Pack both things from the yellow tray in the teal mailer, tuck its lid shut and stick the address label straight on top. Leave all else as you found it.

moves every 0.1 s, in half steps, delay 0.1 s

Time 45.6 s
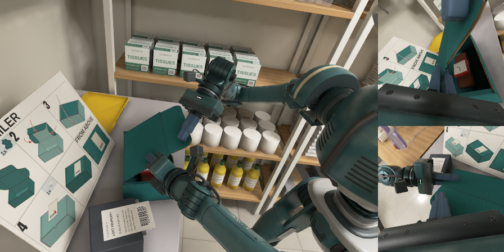C535 R508600370458570442427512567000e558606456 L489616369448530580559580508006e559575266

R499566503491498505500e553538520
R482566498491500505500
R466558494490500506500
R458548493491500505500
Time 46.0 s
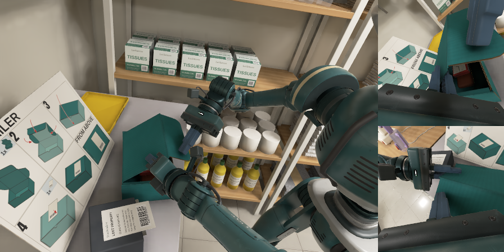C535 R509611370455563437426513566000e568613460 L489617369448531580559581507006e559575267

R471532496494500502500
R486520501
hold
hold
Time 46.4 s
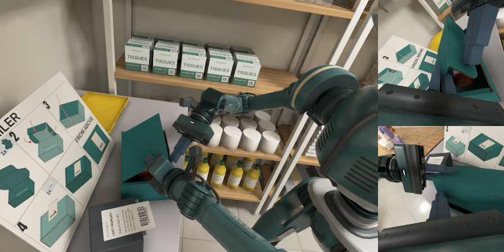C535 R504617368453558433425514564000e571616459 L488617369448531579559580508006e558574267

R494526507504498499500 L507508502501500508500
R494542511502494499500 L511518502496500519500
R499540513 L513522501496500523500
R505520513502498499500 L511524502495502521500e510542492
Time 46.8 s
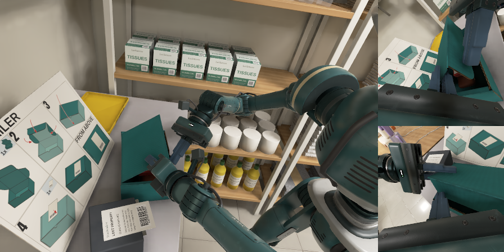C535 R504621369455558432423514563000e573617460 L489618369445527579552585507006e559577267

R522492528506496500500 L511520502495502515500e510538492
R533462545509492501500 L509518501497502508500e507526495
R524442544507492502500 L506516500498502505500
R502434532504496500500 L506518500497502503500
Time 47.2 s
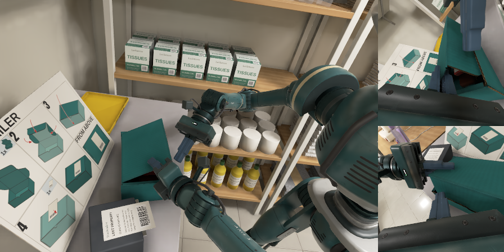C535 R508620374458560432421512560000e576612466 L490620369442522578541591505006e560583266

R468446517
R443468509 L504514500497500499500
R434496502503496501500
R439520498504494500500
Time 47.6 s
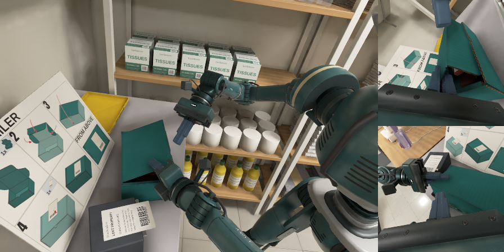C535 R503609379459562433420511559000e571607466 L491620369441520578538593505006e561585265

R454538498505492502500
R471546498508492503500
R487532499505494502500
R494516500
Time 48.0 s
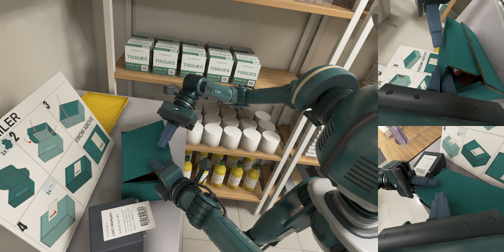C535 R494615378462564433416508554000e566609461 L491621369441520578537593504006e560585266

hold
hold
R503506501502500499500 L500506500502502495516
hold
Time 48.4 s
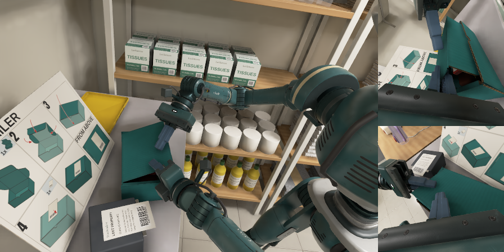C535 R493616378462564433416507553000e566610461 L491621369441521578537593503006e560584266

hold
hold
hold
L500500500501500497500
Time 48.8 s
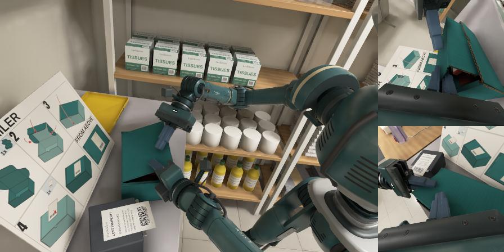C535 R493616378462564433416506553000e566610461 L491622369442521578538593503012e561585266

R502504499 L500498500
hold
L500500496
L505500474
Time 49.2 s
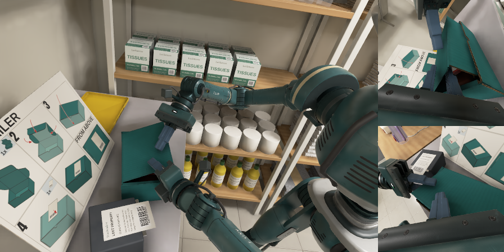C535 R493617378463564433416506553000e566610461 L491622369442521578539592504023e561585265

L511500451
L515500438
R502506499 L517498440
R505518502 L528488446
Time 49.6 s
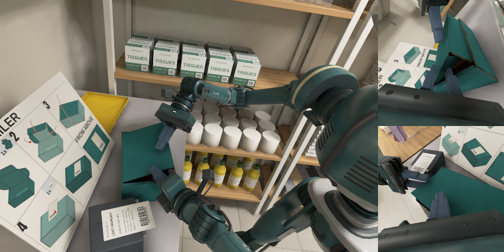C535 R493617378463564433416506553000e566610461 L493622360442521578539592504022e565587258

R508532503 L538478453500498500510
R508538503 L533482459497490503500
R507540502 L522498462496480506500
R504536500 L511510461494472507500
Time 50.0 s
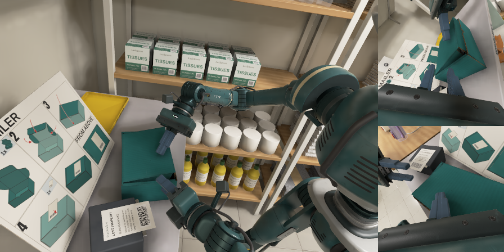C535 R494622379463564433416506553000e569611462 L500619350439521576538593504032e571580248

R503530501 L506518459492468507500
R500518500 L505520457491468510500
R500510500 L505520457491468510500
L503520458490468508500
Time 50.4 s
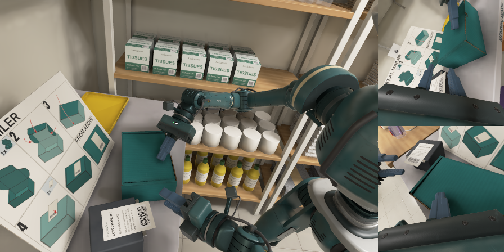C535 R495627379462564433416506553000e571613462 L502621341423520560531595507032e570573248

L503520458492466507500
L505520457493466509500
L506518459493470509500
L505512474493480505500
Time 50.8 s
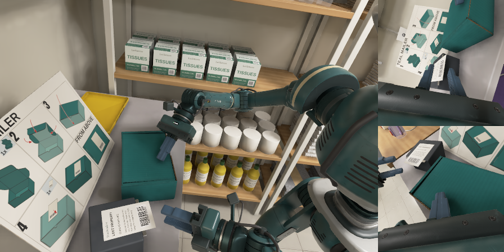C535 R495627379462563433416506553000e571613462 L503625332409518538522597508032e569576249

hold
hold
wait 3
L498502501
hold
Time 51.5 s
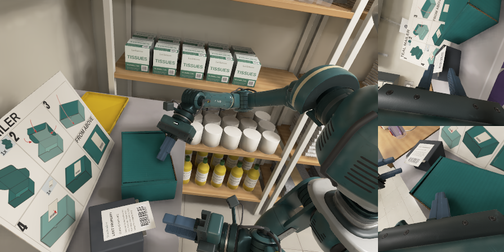C535 R495627379462563433416506553000e571613462 L504627328406517529520598507032e569578250

L498502501
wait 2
R491490521502498499500 L481502505
R481472544503498501500 L465502509
R469462564500498504500 L463502510
R467468575500498504500 L469502510
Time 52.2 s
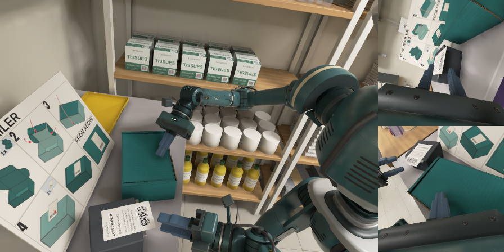C535 R493625383463564433415506553000e571611464 L500627329406517529520598507032e568578251

R465474580500500506500 L473504508
R465476580500500506500e505484513 L475506508502502499496
R466478578502498506500 L484504504
R466478573501498504500 L496500501500500500496
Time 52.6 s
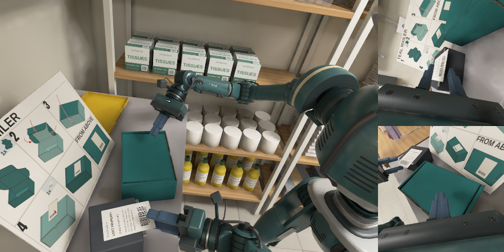C535 R485619400461562432414502552000e572606468 L494628331406517530520598508032e566579254

R480484547500500504500 L502490499500500500496
L504480500
R500502500 L506476498501500497496
L506478498
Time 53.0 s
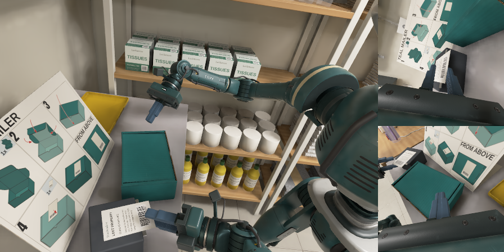C535 R481615410460561432414500551000e572604469 L494626332406517530520598508024e566577254

L502488499500500500496
L500496500500500500500
L500500500500500500496
hold
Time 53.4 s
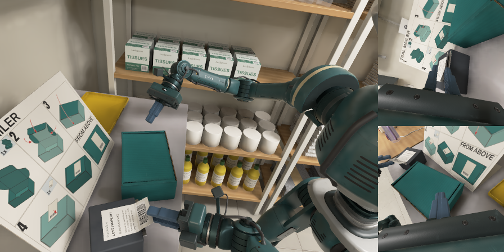C535 R481616410459561432414500551000e572604469 L494623331406518530521597508016e566575253

L500500500500500500497
hold
L500500500500500500497
hold
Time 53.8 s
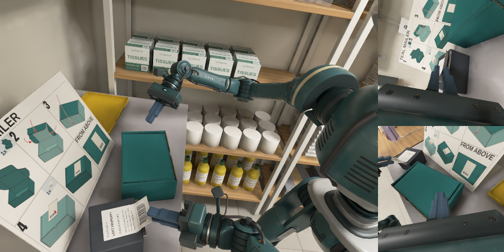C535 R481616410459561432414500551000e572604469 L494623331406518530521597508009e566575253

L498500501500500500512
hold
L498500501
hold
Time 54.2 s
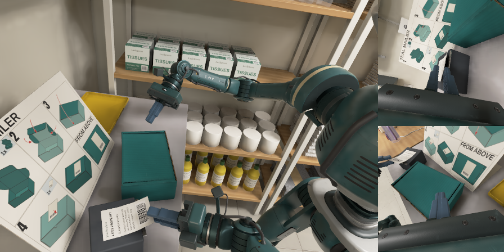C535 R481616410459561432414500551000e572604469 L494623331406518530521597508015e566575253

hold
L500510500
L498520501499500503500
L496524501
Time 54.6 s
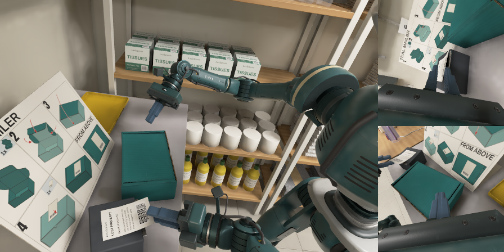C535 R481616410459561432414500551000e572604469 L494624331406518530521597508015e566575253

L494522500
L496514500
hold
hold
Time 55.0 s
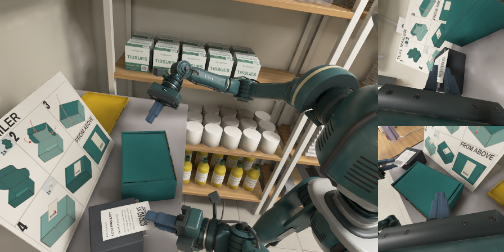C535 R481616410459561432414500551000e572604469 L493628331406517530520598508015e566579254

L500500500501500502496
hold
L500500500
L500500500500500500497
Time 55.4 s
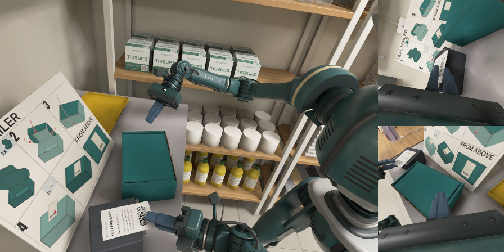C535 R481616410459561432414500551000e572604469 L493628331406516530519598508011e566579254

hold
L500500500499500498497
hold
hold
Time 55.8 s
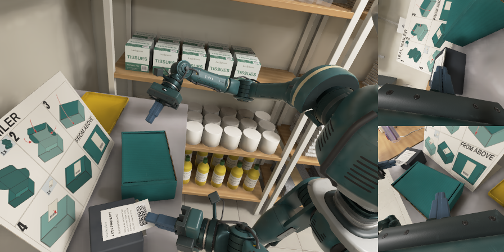C535 R481616410459561432414500551000e572604469 L493628331406516530520598508000e566579254

L501502502500500500500
hold
hold
hold
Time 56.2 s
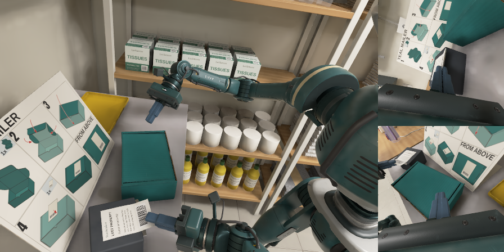C535 R481616410459561432414500551000e572604469 L493628331406516530519598507000e566579255

L503492501
L504484500501500497500
L506476500501500497500
L506476498
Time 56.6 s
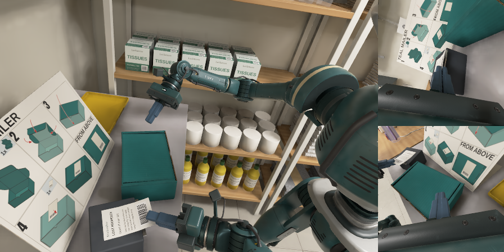C535 R481616410459561432414500551000e572604469 L494626332406517530520598508000e566578254

L501484497
hold
L500498500
hold
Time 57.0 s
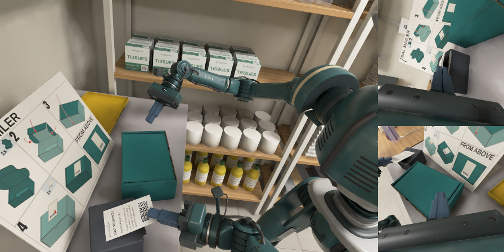C535 R481616410459561432414500551000e572604469 L494623331406517530521598508000e566575253

hold
hold
L498466516501500497500
L495436536
L488430563502498499500
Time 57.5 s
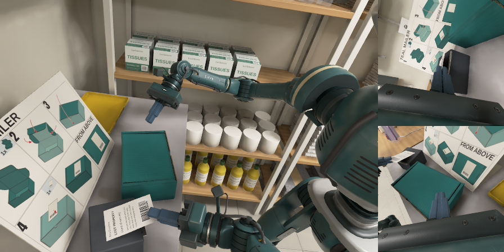C535 R481616410459561432414500551000e572604469 L494621332406518530521597508000e566574253

L480446581500496500500
L476456593
L478462599
L486472602500502500500
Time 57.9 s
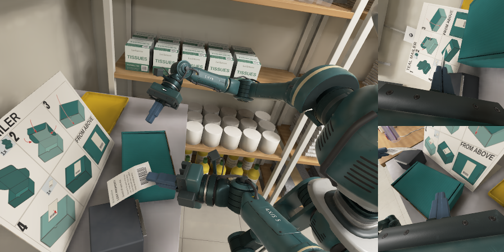C535 R481616410459561432414500551000e572604469 L490608348406518528521597509000e559567266

L493484604501504497500
L505502606503508492500
L514520606504514488500
L512530603505518485500
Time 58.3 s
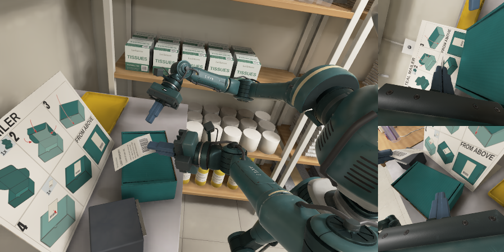C535 R481616410459561432414500551000e572604469 L489605370407520531524597509000e554566284

R499500498 L505534590508520482500
R497502493 L504546554505514481500
R492504480 L505556517504506483500
R485512450 L504552500
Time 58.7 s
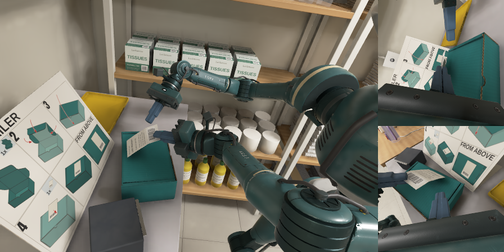C535 R481616409459561432414500551000e572604468 L490613389415530543537593509000e552570296

R476520421 L506540500
R472522406 L509532501499500498500
R471520408500500500500 L506528500
R482512443 L504516500
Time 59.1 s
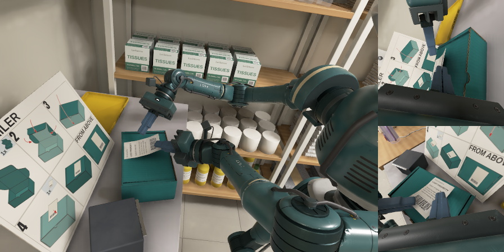C535 R476619394460561432414500551000e564608460 L492622389416533544541591510000e553576297

R495504481
R502500499
L500500500
hold
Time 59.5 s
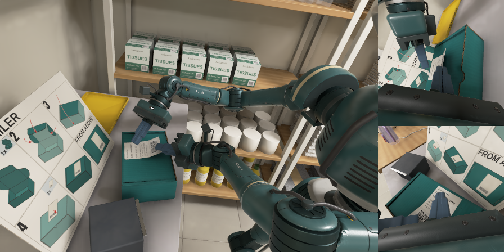C535 R474621387460561432414500551000e561610456 L492624389416533543541591509000e553577297

R500502500 L500500500
R498510501 L507500502
R496520501 L513500501
R498528501 L511500502
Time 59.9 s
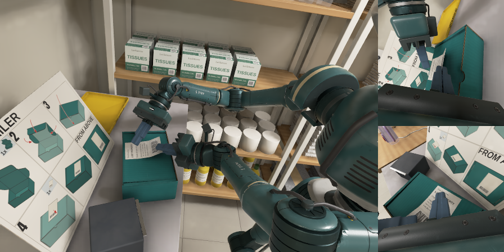C535 R474622387460561432414500551000e561610456 L493624389416534544541591509000e553577297

R500530500 L504500500500500500513
R501520502
R501508502
hold
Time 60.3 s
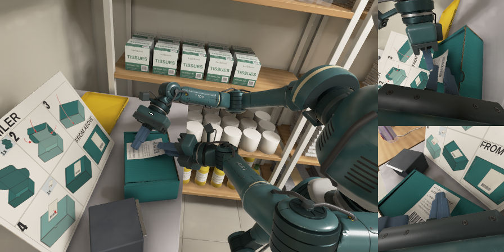C535 R474626387459561432414500551000e562611455 L494624389416533544541591510013e553577297

L502500499
L514498499
L528496500
L534494500
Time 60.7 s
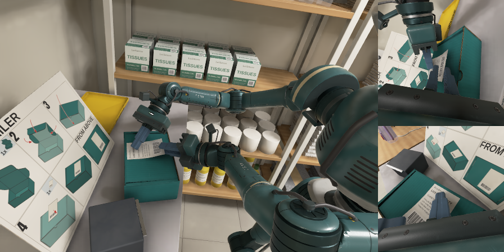C535 R474626387459561432414500551000e562611456 L497624389416533544541591509013e553577296

R503506501 L535494497
R517494504 L540488487
R531484507 L544480476500500500540
R540486508 L545474472500500500540
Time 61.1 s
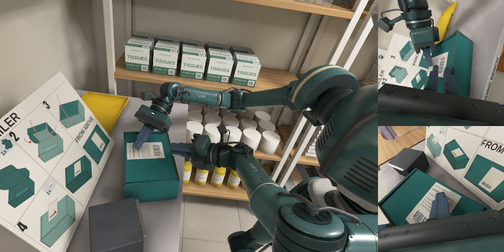C535 R476625388459561432414500551000e563611457 L505621387416533544541591510014e553575294

R542502509 L542472471500500500540
R526516507 L537476473500500500532
R511520502e513510501 L532480477
R503514501e505510496 L533478474
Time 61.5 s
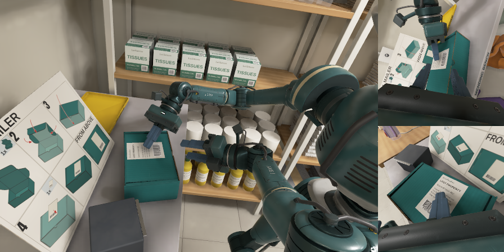C535 R483626389459561432414500551000e568611462 L514616381417533544541591510050e553571287

R503504501 L537474473500500500540
R515494505 L540474470500500500540
R530484505 L536476471
R540486508 L523484482
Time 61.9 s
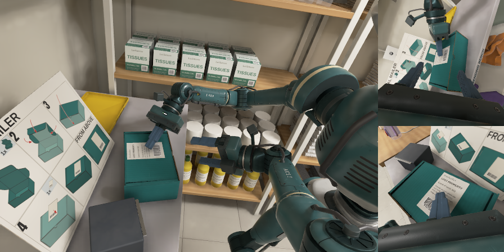C535 R485626390459561432414500551000e570611463 L522610375417533544541591510082e554567282

R542500509 L508494493
R528516506
R510520505
R503514501
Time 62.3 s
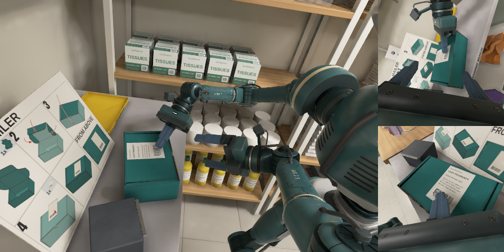C535 R492626391459561432414500551000e576609468 L524609373417533544541591510100e555565279

hold
hold
hold
R513474516501500497540 L511488483
R526442535501500497540 L519476465
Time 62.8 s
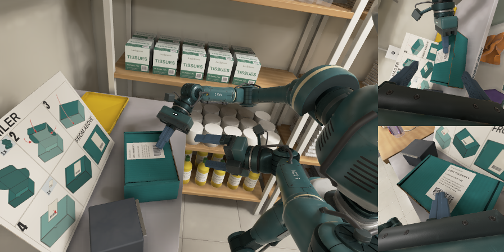C535 R492627392459561432414500551000e577610468 L524609373417533544541591510100e555565279

R532426554500500500540 L524470456
R530436566500500500540 L522472462
R526440573500500500540e544442541 L512482476
R526444567500498500540
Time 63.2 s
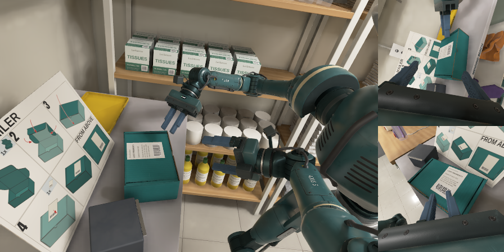C535 R498614402459561432414500552027e583599477 L528603365417533544541591510100e557561271

R518464540500498500540
R506488515500500500540
R499500503500500500540
R498500501500500500537
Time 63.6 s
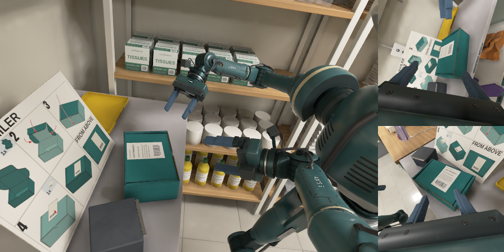C535 R502606411459561432414500551063e589592481 L529603364417533544541591510100e558560270

hold
R500500500
hold
hold
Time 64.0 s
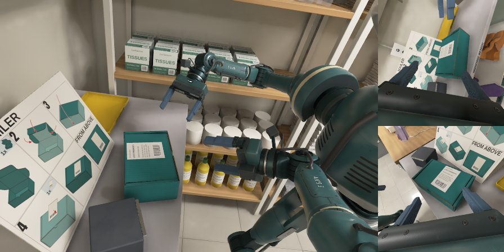C535 R502606412460561432414500551099e589592481 L529603364417533544541591510100e558560270

hold
hold
hold
hold
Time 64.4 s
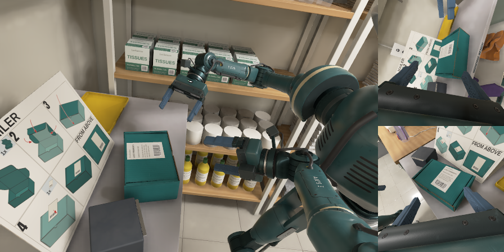C535 R502606412459561432414500551100e589592481 L529603364417533544541591510100e558560270

hold
hold
hold
hold
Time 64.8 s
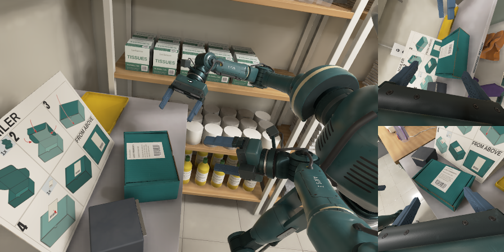C535 R502606412459561432414500551100e589592481 L529603364417533544541591510100e558560270

done
